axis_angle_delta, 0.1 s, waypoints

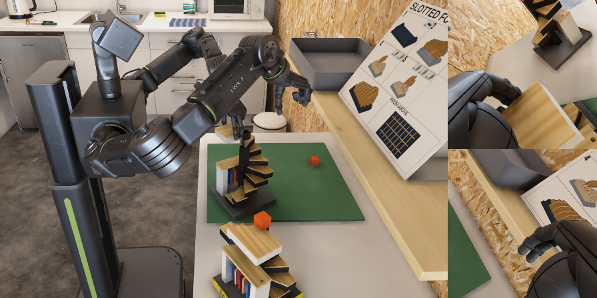R 551 -202 1180, 13 6 -99, 90 42 14, 60, tips 12 3 104, 19 76 105, 5 75 105, -8 33 55, -18 33 50. L 414 -30 1018, 1 2 -100, -45 89 1, 64, tips 13 -3 105, 20 -80 106, 5 -80 105, -8 -35 47, -18 -35 43. Base. Camera 318 -1010 1561, 6 85 -53, 100 -7 1

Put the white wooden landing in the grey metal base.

right position: 0.0 0.1 0.0; rotation: -0.97 -0.22 0.06 0.1; gripper: 6.1; thumb: 0.0 -0.2 0.0; index: 0.0 0.0 0.0; middle: 0.0 0.0 0.0; ring: 0.0 0.0 0.0; little: 0.0 0.0 0.0
left position: 0.0 0.0 -0.3; rotation: -0.68 -0.27 -0.68 0.1; gripper: 5.0; thumb: 0.1 -3.2 -0.4; index: -0.1 1.6 0.1; middle: 0.0 1.6 -0.1; ring: 0.0 0.0 0.0; little: 0.0 0.0 0.0
base: 0.0 0.0 0.0
